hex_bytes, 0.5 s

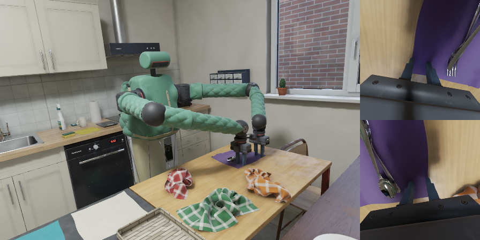R 304 563 1214, 0 100 0, 63 0 -78, 30. L 441 563 1314, 0 100 0, -63 0 78, 30. Base. Camera 707, -2 23 97, 100 8 0

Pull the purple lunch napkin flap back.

7FF7F883C800800800BAC7FC80983E800800800BA6800800800
